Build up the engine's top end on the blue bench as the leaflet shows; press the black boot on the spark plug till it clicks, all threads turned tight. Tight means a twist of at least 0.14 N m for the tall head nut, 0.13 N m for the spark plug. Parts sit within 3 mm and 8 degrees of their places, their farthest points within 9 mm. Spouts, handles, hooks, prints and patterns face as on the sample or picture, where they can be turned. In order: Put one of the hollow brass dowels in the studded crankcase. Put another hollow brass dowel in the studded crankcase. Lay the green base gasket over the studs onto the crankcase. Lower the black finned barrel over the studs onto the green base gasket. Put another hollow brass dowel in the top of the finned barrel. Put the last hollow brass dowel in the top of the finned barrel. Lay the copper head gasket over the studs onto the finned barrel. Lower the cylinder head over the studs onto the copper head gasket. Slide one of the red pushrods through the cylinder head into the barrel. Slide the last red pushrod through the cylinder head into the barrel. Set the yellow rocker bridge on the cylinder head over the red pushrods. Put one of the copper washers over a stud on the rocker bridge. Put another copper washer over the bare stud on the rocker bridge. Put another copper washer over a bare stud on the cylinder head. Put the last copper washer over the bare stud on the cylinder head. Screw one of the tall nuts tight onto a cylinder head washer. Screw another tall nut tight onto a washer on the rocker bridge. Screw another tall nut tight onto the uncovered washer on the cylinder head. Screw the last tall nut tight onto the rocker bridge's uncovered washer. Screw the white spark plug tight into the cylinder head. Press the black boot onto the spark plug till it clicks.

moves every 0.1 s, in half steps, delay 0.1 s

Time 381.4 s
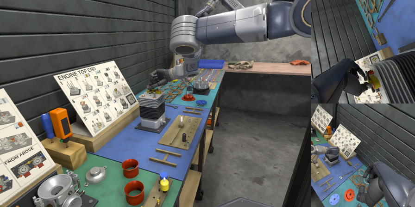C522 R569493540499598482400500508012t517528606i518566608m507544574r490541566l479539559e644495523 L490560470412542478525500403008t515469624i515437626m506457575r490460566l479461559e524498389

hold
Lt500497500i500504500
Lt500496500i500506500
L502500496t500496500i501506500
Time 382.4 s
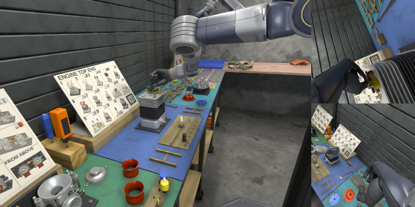C522 R569494540499598482400500508012t517528606i518566608m507544574r490541566l479539559e644495523 L490560470412542478525500403000t515464624i516442625m506457573r490460564l479461557e524498389

Lm500500497r500500497l501499498
Li509540474m500500497l501499498
Lm500500497r500500497l501499498
Lm500500497r500500497l500500498
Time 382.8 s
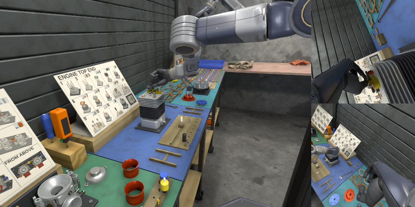C522 R569494540499598482400500508012t517528606i518566608m507544574r490541566l479539559e644495523 L490560470412542478525500403000t515463623i516442625m507456569r491460561l479460555e524498389

L501498498500502500500
L502498496500514500500t506462478m500500497r500499497l500500498e491488487
L503498493500528500500
L503498493500534500500
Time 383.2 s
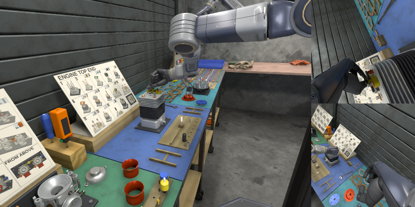C522 R569493540499598482400500508012t517528606i518566608m507544574r490541566l479539559e644495522 L490560470411542485517500401000t515463623i516442625m507456566r491459558l479460553e523497388

L503498493500536500500i509541474m500499497r499499499l500499499
L503498493500536500500
L505500494501536498500t504464479r499499499e483482456
L505500494501538498500
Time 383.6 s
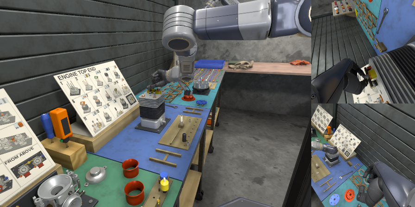C522 R568493540499598482400500508012t517528606i518566608m507544574r490541566l479539559e644495522 L490560469410542509490500400000t517461623i516441626m507455563r490459557l478459551e518494377

L504498495500538500500t504466480i510543472r500498499
L506498496500538500500
L506500496501538498500t503467481
L509500495501540498500
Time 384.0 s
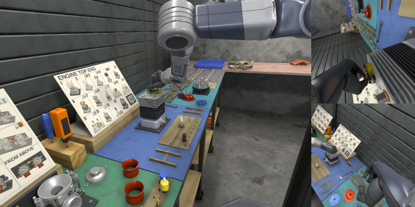C522 R568493540499598482400500507012t517528606i518566608m507544574r490541566l479539559e644496523 L490560469415542533464500407000t517461622i516441626m507455563r490457556l478458551e515492365

L511498496501540498500
L510498498501540498500
L508498497500538500500e537630436
L507500495500524500500
